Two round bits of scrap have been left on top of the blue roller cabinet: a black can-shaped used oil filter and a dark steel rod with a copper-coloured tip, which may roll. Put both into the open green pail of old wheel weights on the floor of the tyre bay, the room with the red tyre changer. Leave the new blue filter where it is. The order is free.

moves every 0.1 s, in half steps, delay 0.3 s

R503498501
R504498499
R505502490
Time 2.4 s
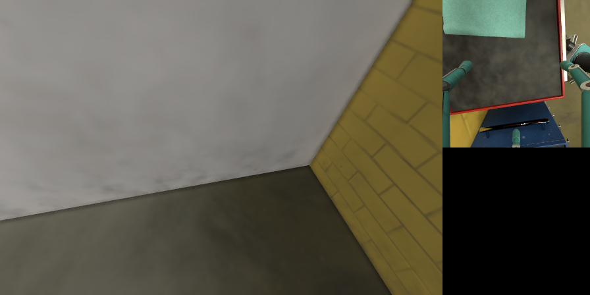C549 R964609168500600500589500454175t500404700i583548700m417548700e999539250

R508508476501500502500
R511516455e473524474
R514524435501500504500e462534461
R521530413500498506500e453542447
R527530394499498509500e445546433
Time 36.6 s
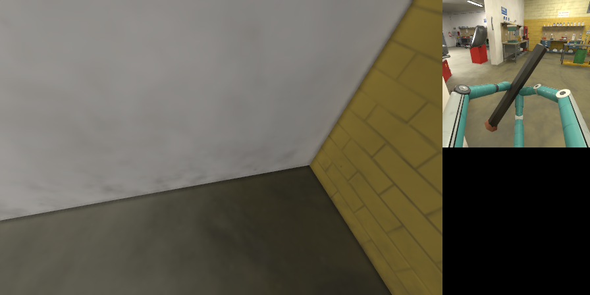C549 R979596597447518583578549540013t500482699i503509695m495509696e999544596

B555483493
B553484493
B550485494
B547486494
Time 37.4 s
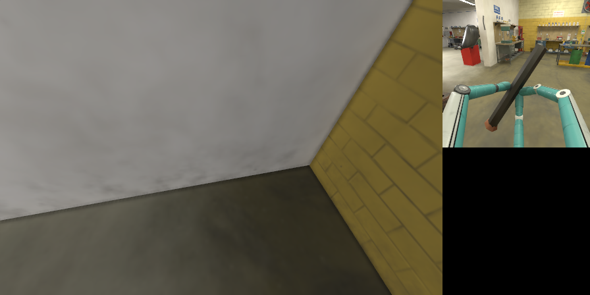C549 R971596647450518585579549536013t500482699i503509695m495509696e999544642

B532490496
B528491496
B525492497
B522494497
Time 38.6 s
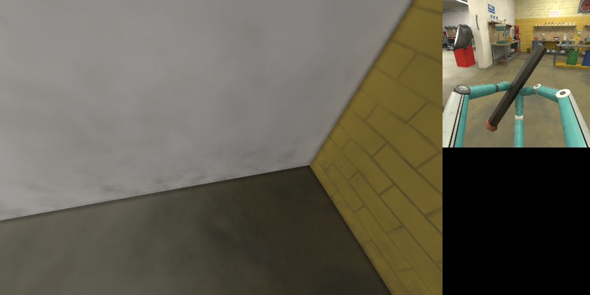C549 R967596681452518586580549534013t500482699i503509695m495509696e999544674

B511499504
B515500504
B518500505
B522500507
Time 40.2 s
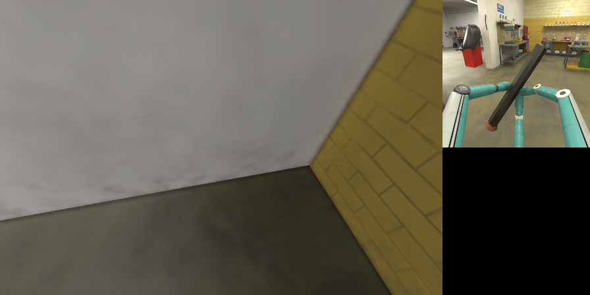C549 R935596710445518582577549541013t500482698i503509695m495509696e999544714

B562500519
B564500520
B566501521
B569501521
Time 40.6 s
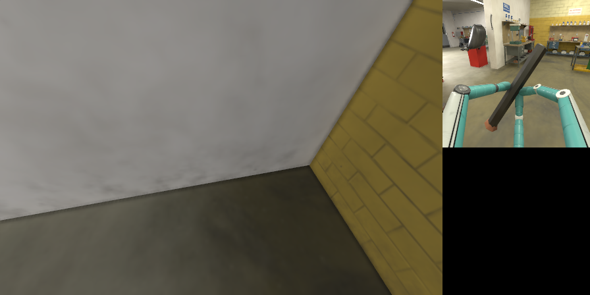C549 R915596725441518578574549545013t500482698i503509695m495509696e999544734

B571501522
B573500522
B574500523
B575501523
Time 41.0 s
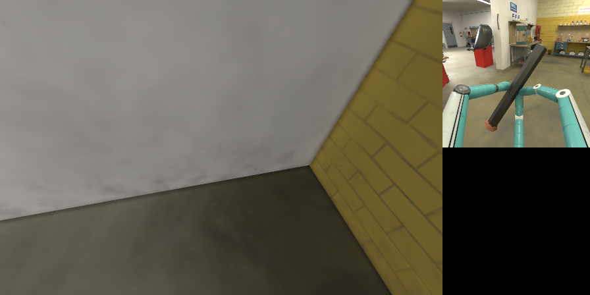C549 R891596740436518575572549550013t500482698i503509695m495509696e981544755

B576501524
B578501524
B579501524
B579501524
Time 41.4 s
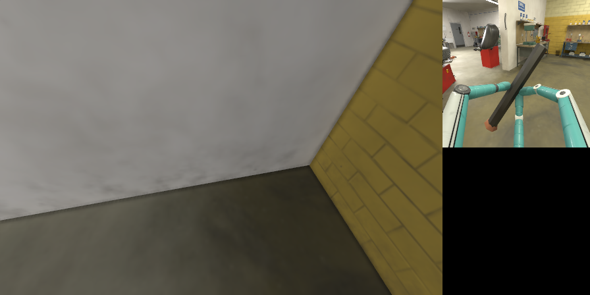C549 R864596756431518570568549554013t500482698i503509695m495509696e952544777

B580501525
B580501525
B581501525
B581501525
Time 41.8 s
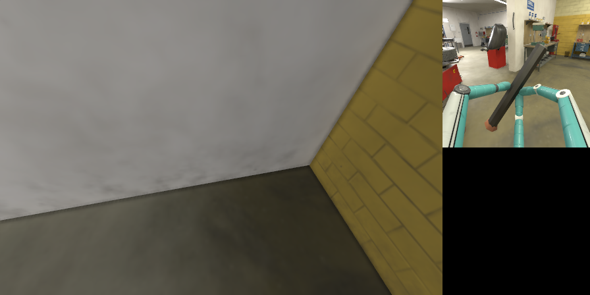C549 R834596771426518565564549559013t500482698i503509695m495509696e920544798

B581501525
B580501525
B579501525
B579501524
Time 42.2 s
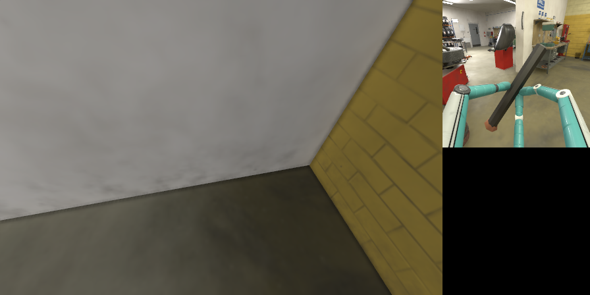C549 R802596783422518560560549564013t500482698i503509695m495509696e886544817

B578501524
B577501524
B576501524
B575500523
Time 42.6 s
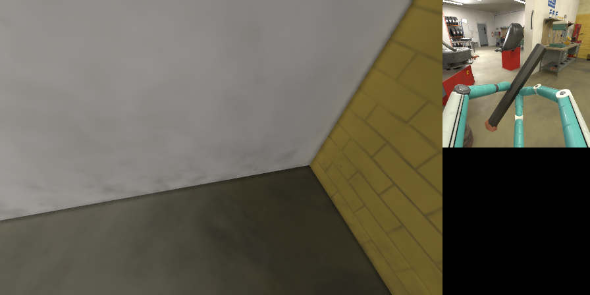C549 R770596793418518554555549568013t500482698i503509695m495509696e852544833

B574500523
B572501522
B570501522
B567501521
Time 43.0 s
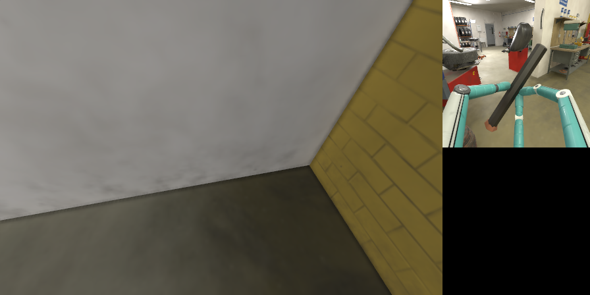C549 R739596801414518548550549571013t500482698i503509695m495509696e818544846

B566500520
B564500519
B561500519
B558501519
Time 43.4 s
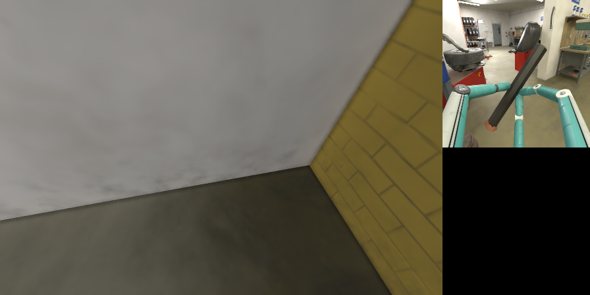C549 R710596806411518543546549574013t500482698i503509695m495509696e787544855

B556501518
B554500516
B551500515
B547500515
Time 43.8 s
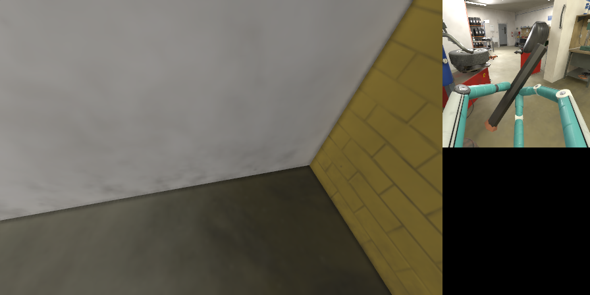C549 R684596809409518538542549577013t500482698i503509695m495509696e759544862

B544500514
B541500513
B538500512
B535500511
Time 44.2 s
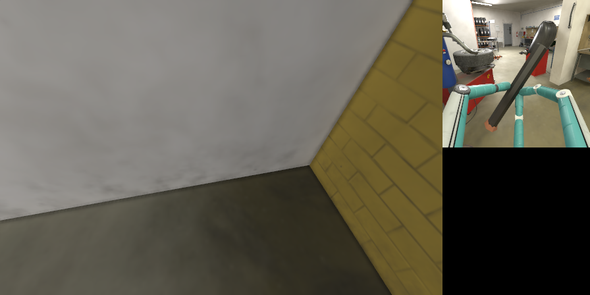C549 R663596810408518534538549578013t500482698i503509695m495509696e736544867

B532500509
B528500508
B524500508
B520500507
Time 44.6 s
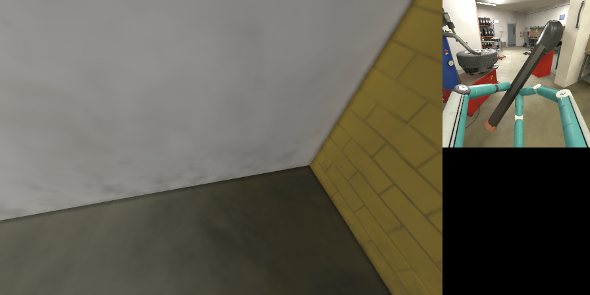C549 R647596810407518531536549580013t500482698i503509695m495509696e719544870

B517500505
B513500504
B510500503
B506500502
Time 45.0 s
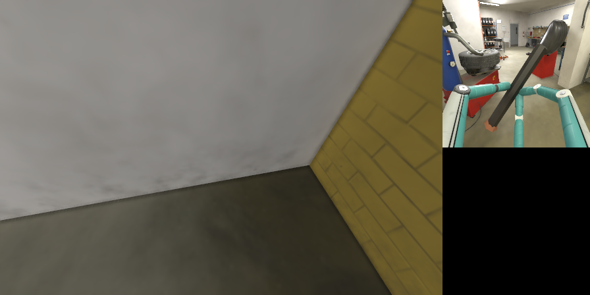C549 R638596810406518529534549580013t500482698i503509695m495509696e711544871

hold
hold
hold
B501500500
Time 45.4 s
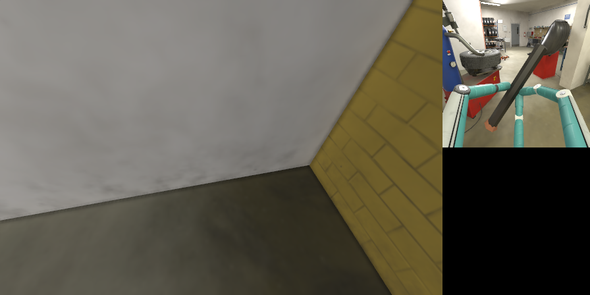C549 R634596810406518528533549581013t500482698i503509695m495509696e706544871

B503499500
B507498500
B510498501
B514497501
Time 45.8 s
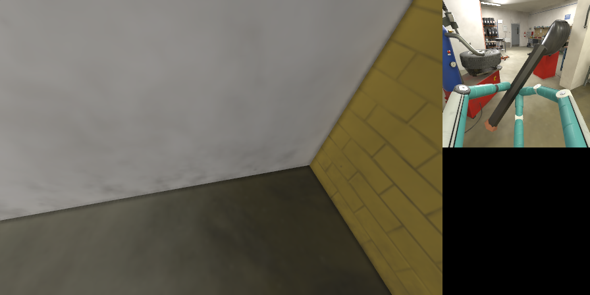C549 R634596810406518528533549581013t500482698i503509695m495509696e705544872

B517496501
B521495501
B524494502
B528494502
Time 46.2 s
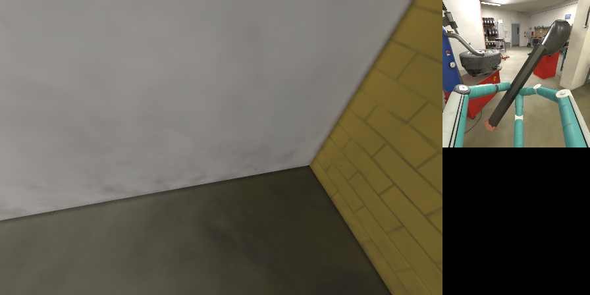C549 R630596812406518528533549581013t500482698i503509695m495509696e702544873

B531493502
B534492502
B537491503
B540491503
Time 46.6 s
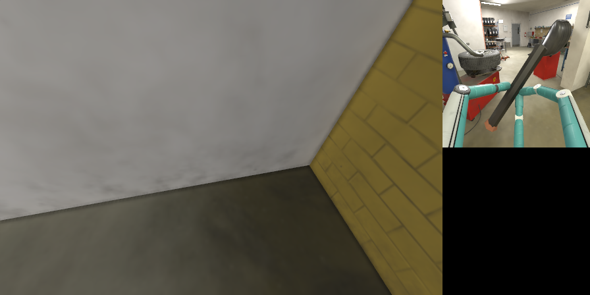C549 R620596817405518528533549581013t500482698i503509695m495509696e690544880

B543491503
B546490503
B549489503
B551488504
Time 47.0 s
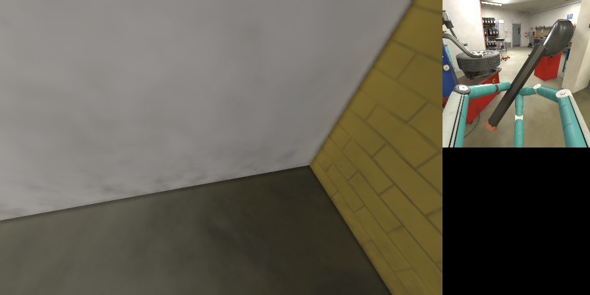C549 R608596823405518527532549581013t500482698i503509695m495509696e679544885

B554487504
B557487504
B559486504
B561486504
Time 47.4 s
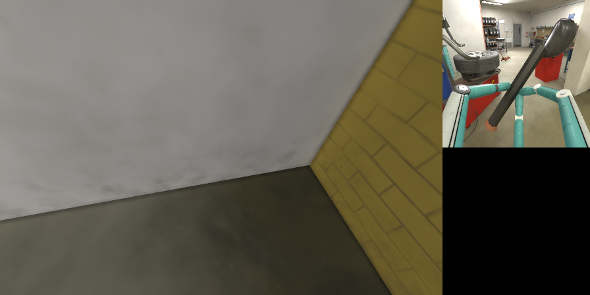C549 R590596831405518526531549581013t500482698i503509695m495509696e660544894

B563486504
B566486504
B567485505
B569484505
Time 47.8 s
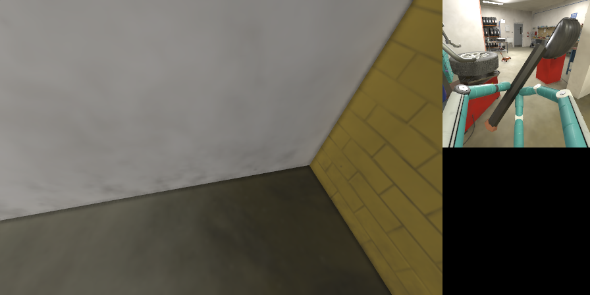C549 R565596843405518525530549582013t500482698i503509695m495509696e631544908

B571483505
B573483505
B573483505
B574483505
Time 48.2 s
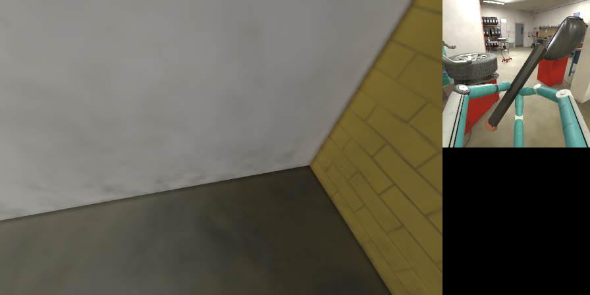C549 R539596854404518523529549582013t500482698i503509695m495509696e604544920

B576483505
B577483505
B577483505
B578482505
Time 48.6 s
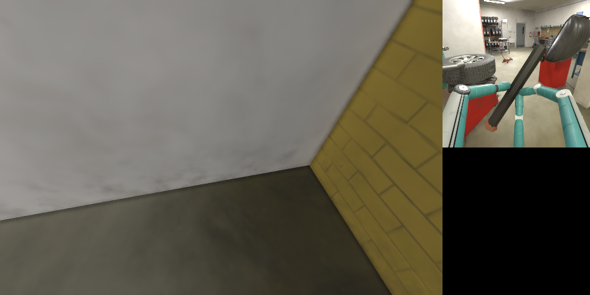C549 R510596866404518522528549583013t500482698i503509695m495509696e574544933

B579482505
B579482506
B578482506
B578482505
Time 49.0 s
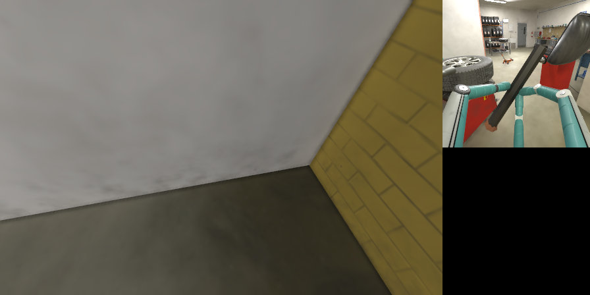C549 R480596878404518521527549583013t500482698i503509695m495509696e543544946

B579482505
B579483505
B578483505
B577483505
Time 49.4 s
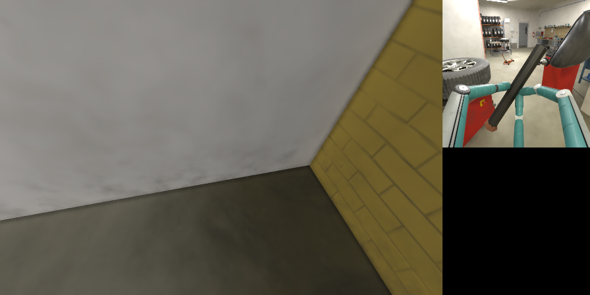C549 R453596888403518519526549583013t500482698i503509695m495509696e519544956

B576482506
B575483506
B574483505
B573483504
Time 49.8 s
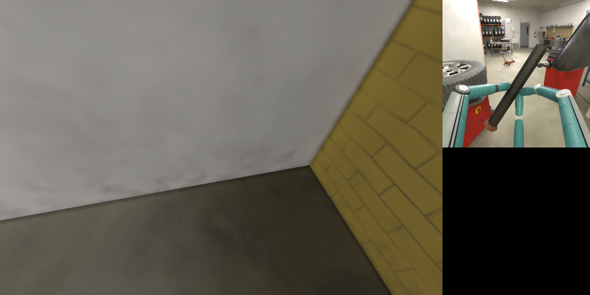C549 R419596901403518518524549584013t500482698i503509695m495509696e480544971

B571484505
B569484505
B568485505
Rt499522492i488482493m517484491 B567485504
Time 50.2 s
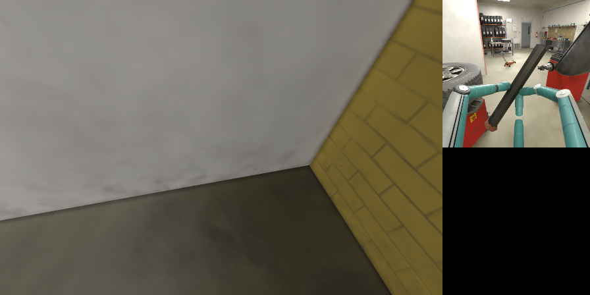C549 R390596911403518516523549584013t500482698i503509695m495509696e450544982

B564486504
B562485504
B560486504
B558487504
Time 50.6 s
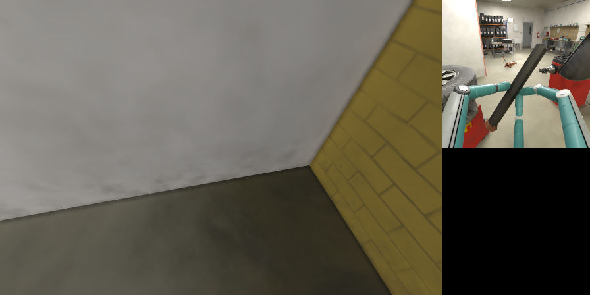C549 R363596920403518515522549584013t500482698i504509696m495509696e423544991

B555488504
B552488504
B550488504
B547489503
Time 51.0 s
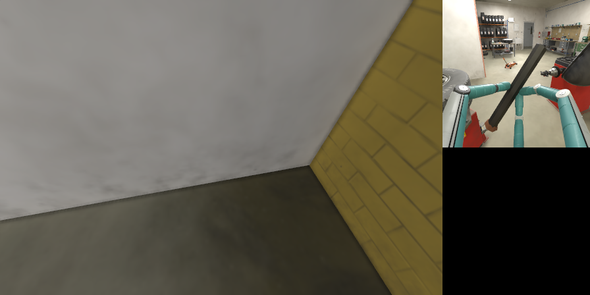C549 R340596928403518514521549585013t500482698i504509696m495509696e399544999

B544490503
B541491503
B539491502
B535492502
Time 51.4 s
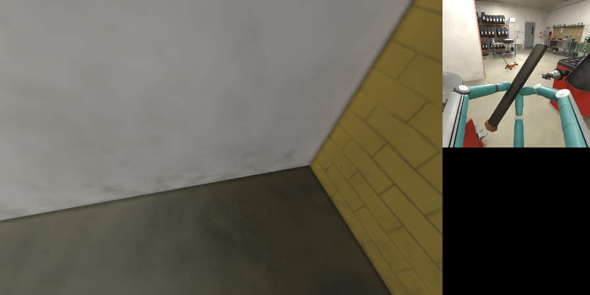C549 R322596933402518513520549585013t500482698i504509696m495509696e384544999

B532493502
B529493502
B526494502
B522495502
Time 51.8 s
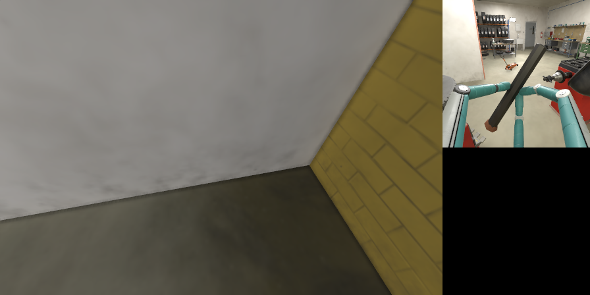C549 R305596938402518512519549585013t500482698i504509696m495509696e364544999

B518496501
B515496501
B512497501
B508498501
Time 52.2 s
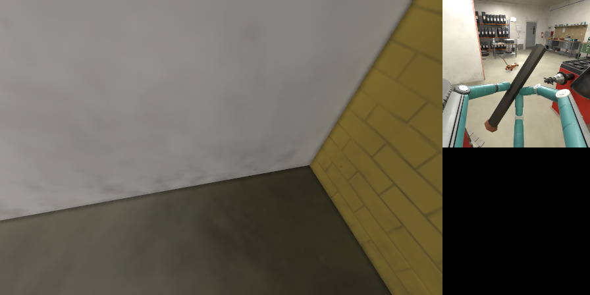C549 R295596941402518512519549585013t500482698i504509696m495509696e355544999

B504499500
hold
hold
hold
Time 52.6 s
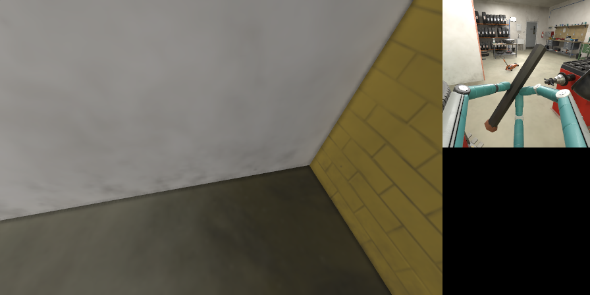C549 R291596942402518511519549585013t500482698i504509696m495509696e351544999

hold
hold
B503500500
B506500501
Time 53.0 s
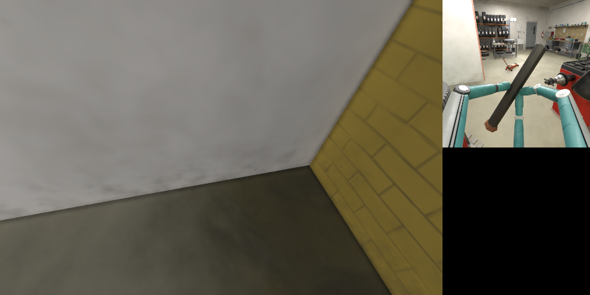C549 R291596942402518511519549585013t500482698i504509696m495509696e351544999

B510499502
B514499502
B518499502
B521499503
B525499504
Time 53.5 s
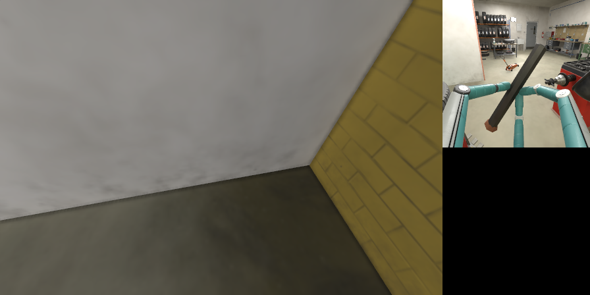C549 R289596942402518511519549585013t500482698i504509696m495509696e349544999

B529499504
Rt499522492i487482492 B532499504
B535498505
B539498506
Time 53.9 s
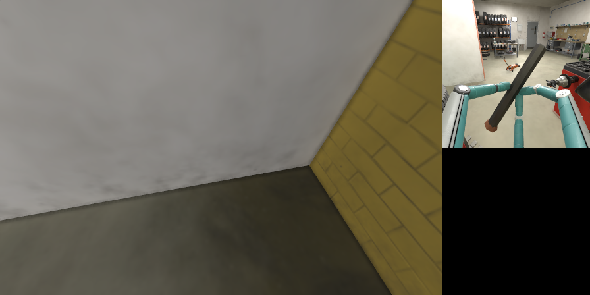C549 R281596942402518510518549585013t500482698i504509696m495509696e340544999

B543498506
B546498507
B548498507
B551498508
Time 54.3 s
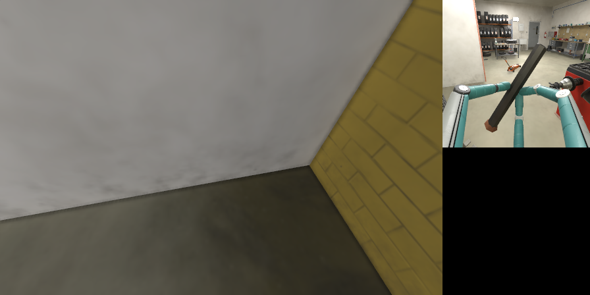C549 R266596942402518509517549586013t500482698i504509696m495509696e325544999

B554498508
B557497508
B560497508
B562497509
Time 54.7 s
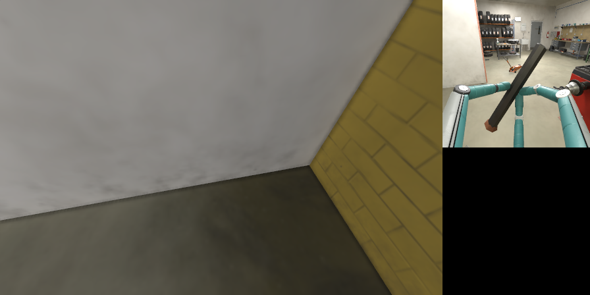C549 R244596942402518507515549586013t500482698i504509696m495509696e297544999

B565497510
B567497510
B569497510
B570498510
